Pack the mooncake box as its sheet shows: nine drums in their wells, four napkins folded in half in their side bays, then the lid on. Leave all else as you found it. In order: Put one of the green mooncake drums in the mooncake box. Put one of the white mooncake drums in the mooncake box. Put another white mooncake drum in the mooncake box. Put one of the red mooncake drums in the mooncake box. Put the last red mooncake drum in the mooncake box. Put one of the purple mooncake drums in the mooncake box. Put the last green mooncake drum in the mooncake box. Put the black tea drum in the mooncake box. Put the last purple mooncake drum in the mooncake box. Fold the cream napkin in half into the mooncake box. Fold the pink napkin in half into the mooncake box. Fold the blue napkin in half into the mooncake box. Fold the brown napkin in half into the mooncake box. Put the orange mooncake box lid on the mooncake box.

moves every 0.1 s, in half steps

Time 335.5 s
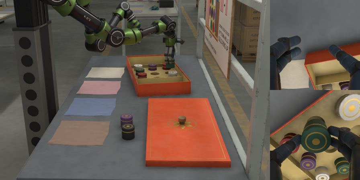C520 R552641768501600500462500407044t500470645i512530647m488531647e470592707 L499633859500600501597500477050t500534645i512467647m488467647e439622803

hold
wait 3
R498498496
R496496495
R498496493
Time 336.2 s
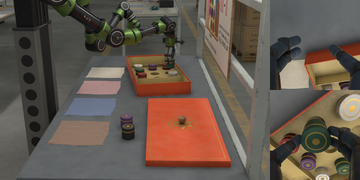C520 R552641768501600500462500407044t500470645i512530647m488531647e470592707 L499633859500600501597500477050t500534645i512467647m488467647e439622803

hold
hold
R497498498
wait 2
R496502499
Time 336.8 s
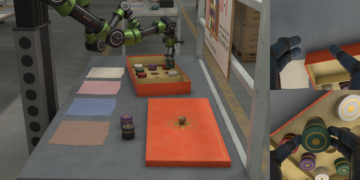C520 R552641767501600500462500407044t500470645i512530647m488531647e470592707 L499633859500600501597500477050t500534645i512467647m488467647e439622803

R496506499
R496514499
R494520501
R494526501500500503500
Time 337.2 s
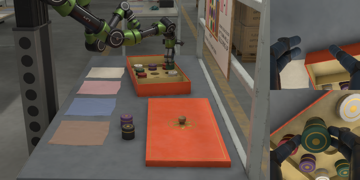C520 R551644768501600500462500407044t500470645i512530647m488531647e470593707 L499633859500600501597500477050t500534645i512467647m488467647e439622803

R494528501
R496522502
R496516499500498500500
hold
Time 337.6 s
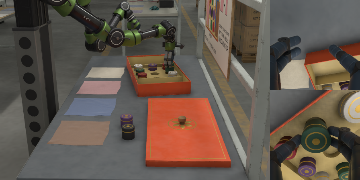C520 R551648768500600500463500407044t500470645i512530647m488531647e470592707 L499633859500600501597500477050t500534645i512467647m488467647e439622803

R496502499
hold
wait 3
R500500497
R500502497500502500500
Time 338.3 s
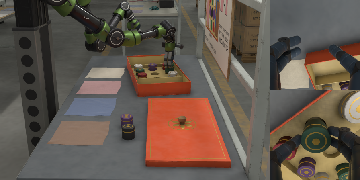C520 R551648768500600500463500407044t500470645i512530647m488531647e470592707 L499633859500600501597500477050t500534645i512467647m488467647e439622803

R500504497
R500506497
R497508498
R497510498
